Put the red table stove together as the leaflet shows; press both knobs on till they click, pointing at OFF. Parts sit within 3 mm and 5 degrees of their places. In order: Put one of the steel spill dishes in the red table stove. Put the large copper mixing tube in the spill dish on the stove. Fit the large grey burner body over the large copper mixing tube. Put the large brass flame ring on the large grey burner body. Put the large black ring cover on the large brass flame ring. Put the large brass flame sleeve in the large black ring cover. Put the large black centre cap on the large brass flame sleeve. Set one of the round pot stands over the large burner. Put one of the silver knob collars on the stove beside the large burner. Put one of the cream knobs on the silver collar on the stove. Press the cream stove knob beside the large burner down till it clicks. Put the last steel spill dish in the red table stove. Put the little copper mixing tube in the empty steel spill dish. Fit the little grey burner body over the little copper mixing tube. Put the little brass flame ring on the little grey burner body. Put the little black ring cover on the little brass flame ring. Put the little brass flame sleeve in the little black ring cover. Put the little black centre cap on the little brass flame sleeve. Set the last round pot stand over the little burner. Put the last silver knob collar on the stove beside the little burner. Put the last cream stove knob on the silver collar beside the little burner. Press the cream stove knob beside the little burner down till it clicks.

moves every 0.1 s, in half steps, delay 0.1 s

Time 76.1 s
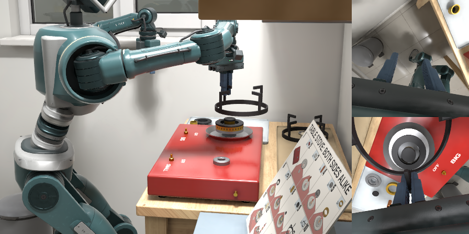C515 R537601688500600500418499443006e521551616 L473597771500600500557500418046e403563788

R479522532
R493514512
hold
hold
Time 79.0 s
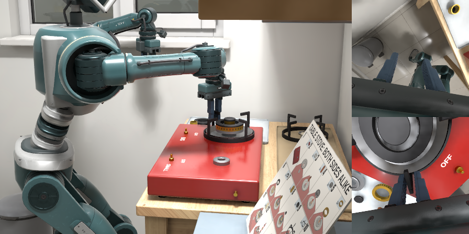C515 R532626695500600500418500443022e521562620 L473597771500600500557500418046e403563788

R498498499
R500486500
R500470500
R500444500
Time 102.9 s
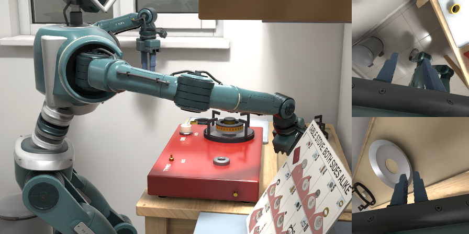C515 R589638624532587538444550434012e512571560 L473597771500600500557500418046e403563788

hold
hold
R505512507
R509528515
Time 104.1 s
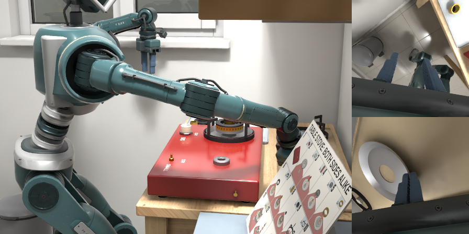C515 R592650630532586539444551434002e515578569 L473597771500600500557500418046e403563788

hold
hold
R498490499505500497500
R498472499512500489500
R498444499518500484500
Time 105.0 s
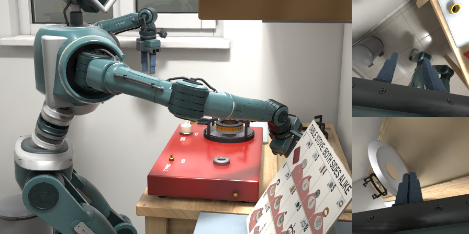C515 R584632625542574552454567442001e504572551 L473597771500600500557500418046e403563788

R385464445500488500500
R379474442500486500500
R378478441502486501500
R380482441502488501500
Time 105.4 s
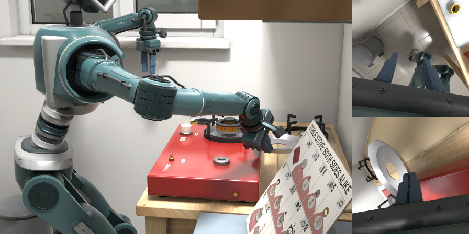C515 R560625613537574556459567438001e484568534 L473597771500600500557500418046e403563788

R382482442499488502500
R378484441499486502500
R381488444500486500500e370486469 Le502500501
R391496447502488501500
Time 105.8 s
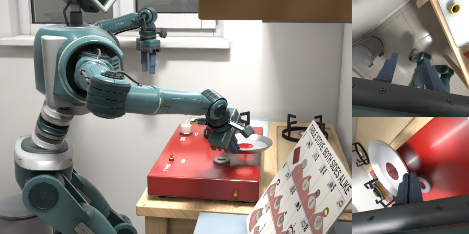C515 R535622601532574558465567434001e458564525 L473597771500600500557500418046e403563788

R405504456502490501500
R431514467500492503500
R460516480
R484512492
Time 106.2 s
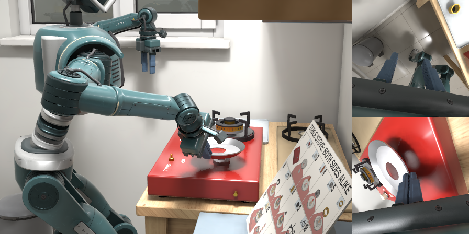C515 R520624594528574560468567433001e442562524 L473597771500600500557500418046e403563788

R494504498500498500500
hold
hold
hold
hold
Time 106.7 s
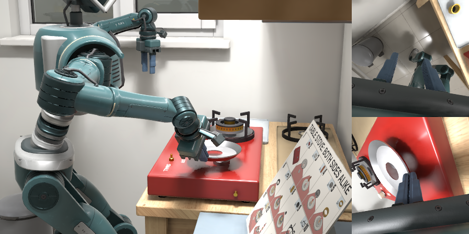C515 R519624593528574561469567433001e441562524 L473597771500600500557500418046e403563788

R512502505
R522504508
R528516510
R526526509
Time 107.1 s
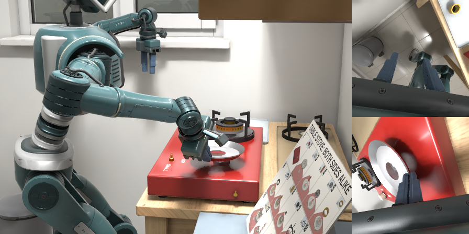C515 R523626595528575561469567432001e446563524 L473597771500600500557500418046e403563788

R516526505
R506522499
R500518500
R500518500
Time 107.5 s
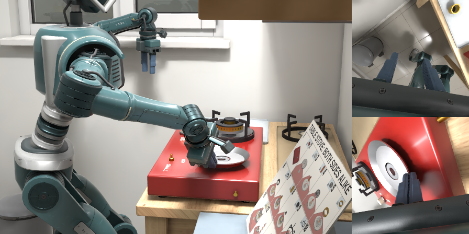C515 R525630595528574561469567433001e450563524 L473597771500600500557500418046e403563788

hold
R500504500
hold
hold
R500500503500500500511 L513506497
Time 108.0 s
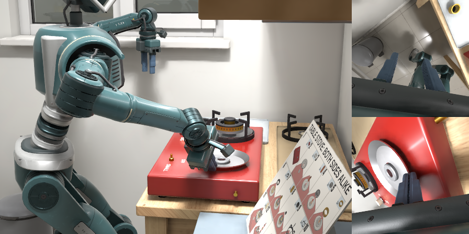C515 R525632595528574561469567433001e451563524 L473597771500600500557500418046e403563788

R503496505 L528514494500500500484
L551526488
R500496500 L574536483
R496490492 L593546478
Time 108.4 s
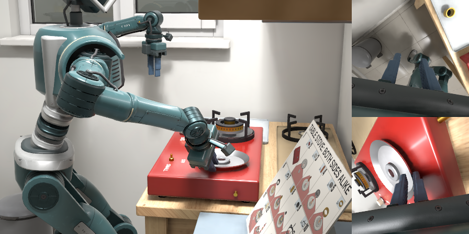C515 R525631596528574561469567433012e451563524 L483602769500600500557500418030e413564790

R493476484499500502500 L607552476
R492450475491500505500e470500499 L611556475
R494424469478500511500e483502502 L611556475
R496412461457500521500e522502502 L608554475
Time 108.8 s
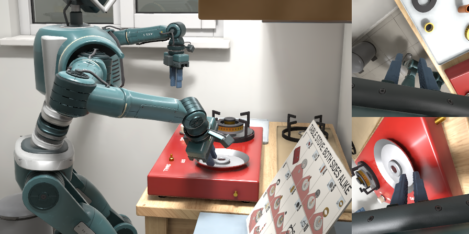C515 R524621591525579555467561428012e446563524 L505613764499600499557500418030e435568787

R501408452438500529500 L607552476
R503410448433502531500 L609552478
R504416451438502529500 L610554476
R502434463453500523500 L603550476
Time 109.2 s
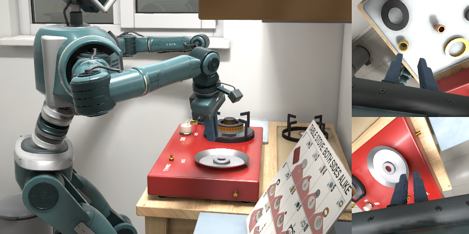C515 R524603581507599515458516411012e463563526 L528624759499600499557500418030e456573778

R502458478469500516500 L592544479
R499478489484500507500 L567532485
L543520491
L521508499
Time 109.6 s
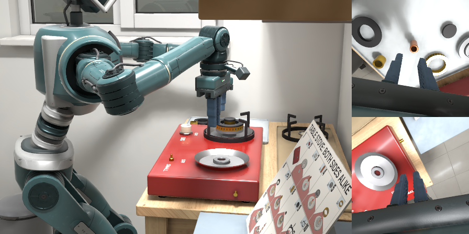C515 R524597578500600500457500410012e472563528 L542632756499600500557500418030e469576768

L508502499
hold
hold
L500514500
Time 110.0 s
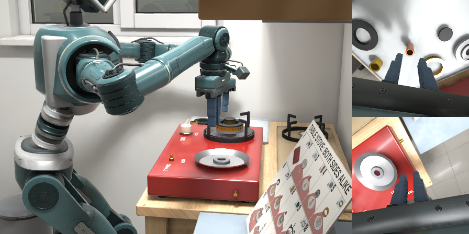C515 R524597578500600500458500409012e472563528 L543632756500600500557500418030e470576768

L500530500
L498550499
L500558500
L499552502
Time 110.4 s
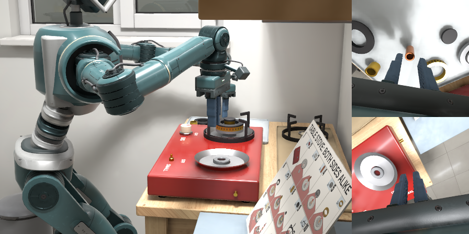C515 R524597578500600500458500409012e472563528 L543641755500600500557500418030e470580766

L499532502500500500481
L500514500
L500506500
hold
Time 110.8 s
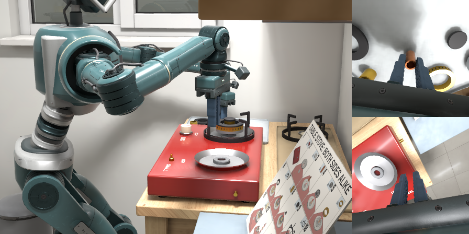C515 R524597578500600500458500409012e472563528 L543645756500600500557500418019e470581766

hold
hold
L500490500500500500490
L500474500
L502444501
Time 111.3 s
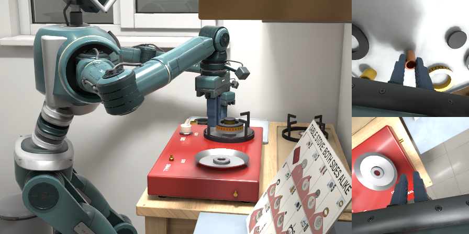C515 R524597578500600500458500409012e472563528 L543643756500600500557500418019e470580766

L500420500
L500408500
L500412500
L500434500
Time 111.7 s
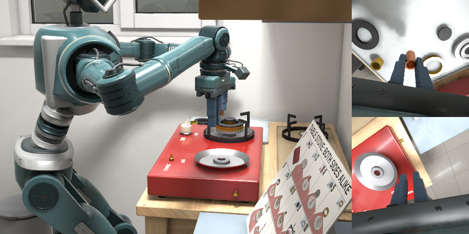C515 R524597578500600500458500409012e472563528 L543626756500600500557500418019e469573768

L500460500
L500482500
hold
hold
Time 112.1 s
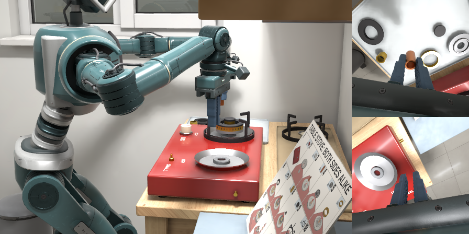C515 R524597578500600500458500409012e472563528 L543620756500600500557500418019e470571768

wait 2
B500500499
B500500493
B500500481
B500500467
B500500453
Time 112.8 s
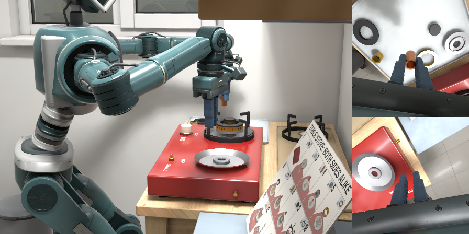C515 R520597573500600500453500412012e465563526 L548621749500600499553500415019e476571765

B500500443
B500500434
B500500427
B500500424
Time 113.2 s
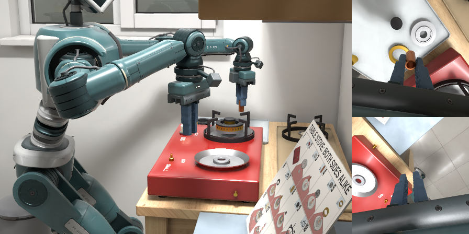C515 R501597553500600500435500424012e441563519 L566621719500600500533500406019e495571753

B500500423
B500500425
B500500429
B500500436
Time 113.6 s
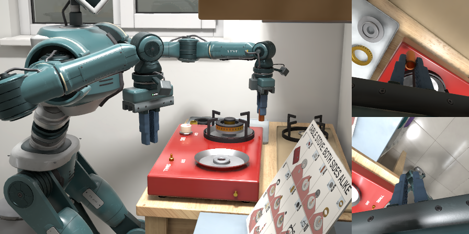C515 R480597539500600500422500438012e411563518 L576621690500600500515500401019e515571734

B500500445
B500500456
B500500470
B500500484
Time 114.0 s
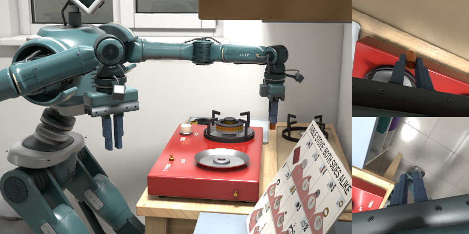C515 R464597532501600500414501449012e392563520 L579620669500600500501500400019e525571720

hold
hold
hold
hold
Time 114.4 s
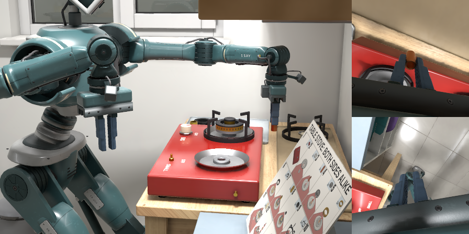C515 R463597532500600500414500449012e391563520 L579621667500600500501500400019e526571719

hold
L491500489
L478498474
L456498448500498500500
L440496429500496500500
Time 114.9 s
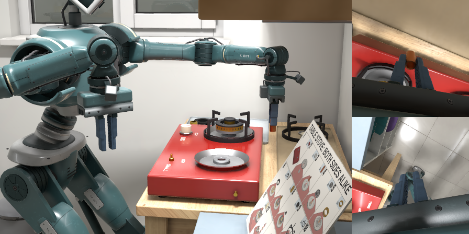C515 R463597532500600500414500449012e391563520 L576620664500600500501500400019e526571718

L425496411500496500500
L416496401500496500500
L410498396500496500500
L412496396500496500500
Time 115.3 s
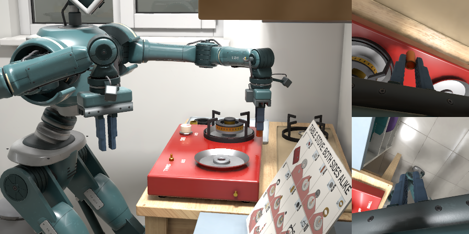C515 R463597532500600500414500449012e391563520 L560620645500600500504500400019e527572710

L412496396500496500500
L414496398500496500500
L421496407500496500500
L429496416
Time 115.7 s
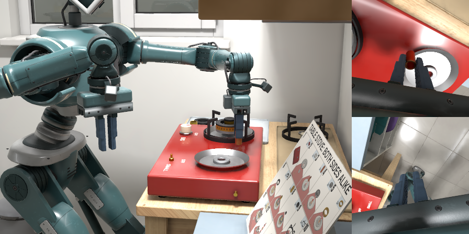C515 R463597532500600500414500449012e391563520 L542619623500600500507500400019e527572693

L451498440498498500500
L469498463
L487498485
hold
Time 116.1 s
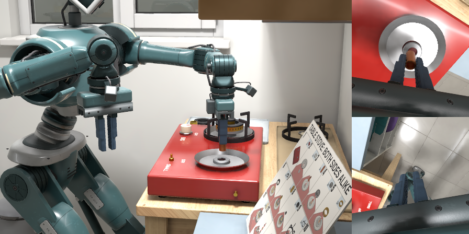C515 R463597532500600500414500449012e391563520 L532619612500600500508500400019e525572686

L500500500
hold
L500502500
L502512500
L504524498
L504530498
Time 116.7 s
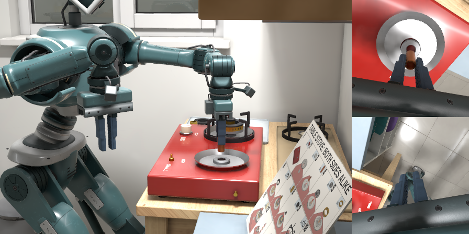C515 R463597532500600500414500449012e391563520 L533620611500600500508500400019e525573685

L500532498
L500528500
L500520500
L500522500
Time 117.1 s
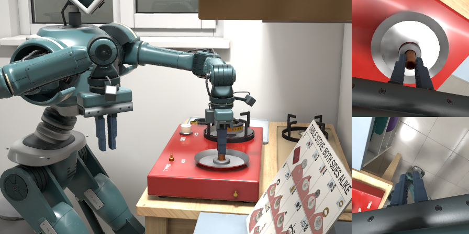C515 R463597532500600500414500449012e391563520 L533625611500600500508500400019e525575685

L500530500
L500534500
L500534500
L500530500
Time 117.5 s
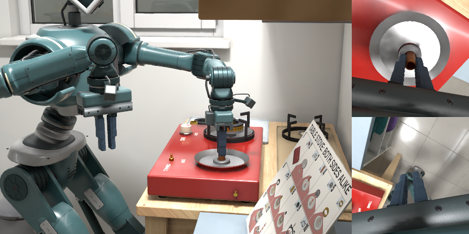C515 R463597532501600500414500449012e391563520 L533627611501600499508499400018e525577686

hold
hold
L500512500
L500504500
L500502500
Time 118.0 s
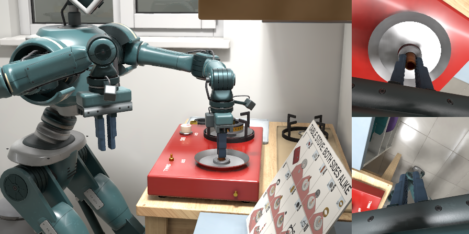C515 R463597532500600500414500449012e391563520 L533628611501600499508499400018e525577686

L500502500502500502510
hold
hold
hold
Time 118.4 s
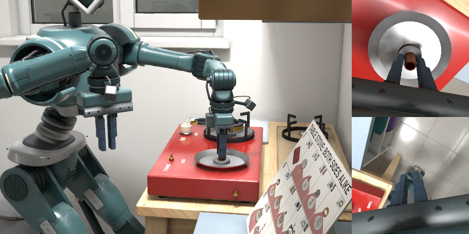C515 R463597532500600500414500449012e391563520 L533628611500600500508500400028e525577685

L500496500
L500486500
L500472502
L503446508500498500500
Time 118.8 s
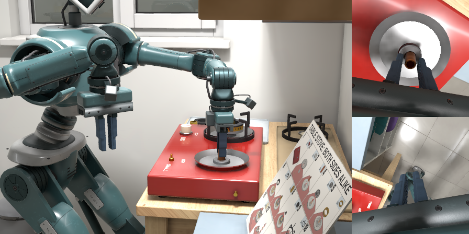C515 R463597532500600500414500449012e391563520 L533625611500600500508500400028e525575685

L508428523500496500540
L521436560500492500540
L530462597500488500540
L538480616500484500540
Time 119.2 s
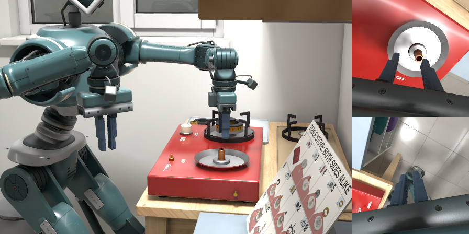C515 R463597532500600500414500449012e391563520 L537613623500600500514500401051e527570696

L538490620500484500500
L540494622500484500500
L540496622502486500500
L540494622502486502500
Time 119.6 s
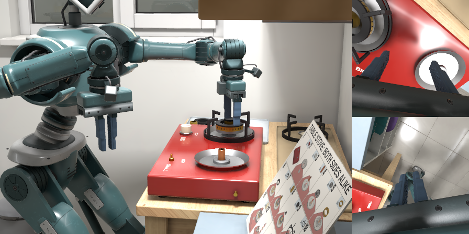C515 R463597532500600500414500449012e391563520 L545611649501600500525500403082e526569720

L538494618500484502500
L538494620500484500500
L538496620502484500500
L540494620502484500500
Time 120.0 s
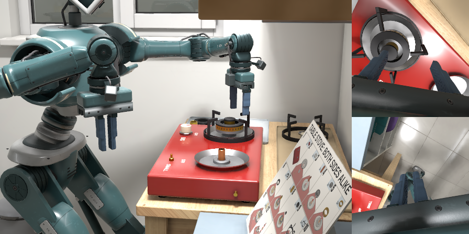C515 R463597532500600500414500449012e391563520 L553610674500600500536500407082e519569739

L540494620502484500500
L540494622500484500500
L540498620500484500500
L539514614500486500500
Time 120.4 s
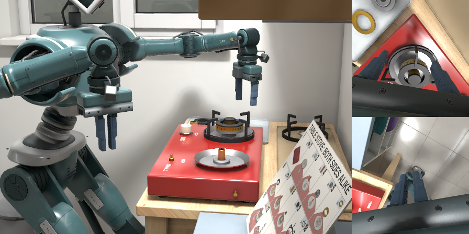C515 R463597532500600500414500449012e391563520 L561609699500600499547500412082e510568752

L535536607502486500500
L530568593502488500500
L524592574500490500500
L519596558500492500500
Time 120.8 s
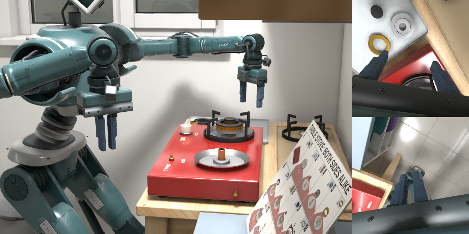C515 R463597532500600500414500449012e391563520 L568622719499600500554500416082e505571758

L514584549500494498500
L509558531500496498500
L506536521
L503516508
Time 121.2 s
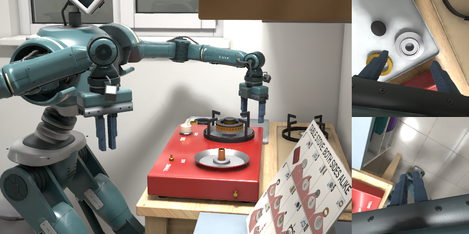C515 R463597532500600500414500449012e391563520 L570635727500600500557500418082e503574759

L502506502
hold
hold
L500514500
L500530500
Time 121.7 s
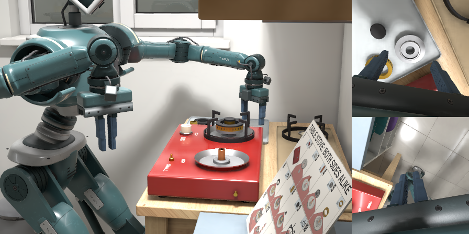C515 R463597532500600500414500449012e391563520 L570636727500600500557500418082e503574759

L500552500
L502560500
L500552500
L500532500500500500484
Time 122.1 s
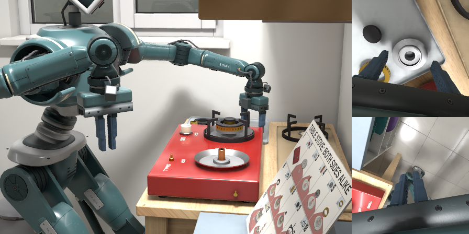C515 R463597532500600500414500449012e391563520 L571647727500600500557500418082e504578758

L500514500
L500506500
hold
hold
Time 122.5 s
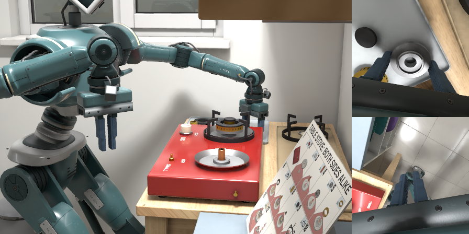C515 R463597532500600500414500449012e391563520 L571649727500600500557500418071e504578757

L500502500500500500493
hold
L500502500500500500504
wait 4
L500490500
L500472500
L500440500
L500412498
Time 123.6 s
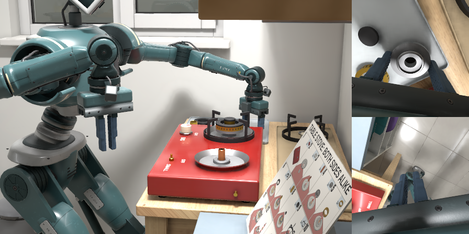C515 R463597532500600500414500449012e391563520 L570644727500600500557500418071e504577758

L497390488
L494382473e506464501
L486388451
L480402430
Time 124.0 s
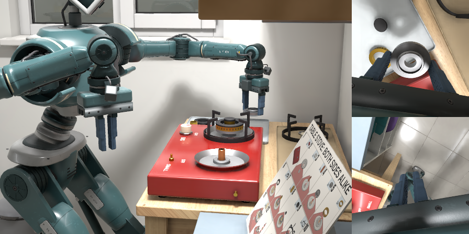C515 R463597532500600500414500449012e392563520 L569621722500600500557500418071e504570759

L474426405
L469450389
L466474381
L466488379500500500500
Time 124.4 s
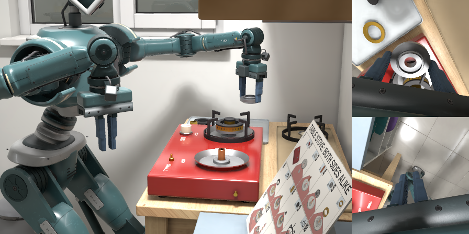C515 R463597532500600500414500449012e392563520 L563609700500600500557500418071e511568752

L466494377
L466496377
L464496377
L466496379
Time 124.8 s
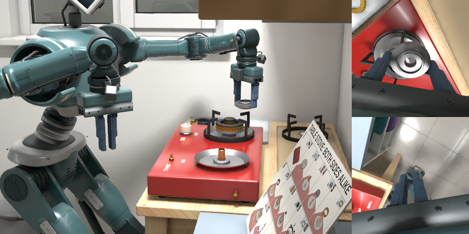C515 R463597532500600500414500449012e392563520 L556608674500600500557501418071e520569737

L466494377e536494411
L464496377e530494408
L464498377e524492404
L466502379e519494395
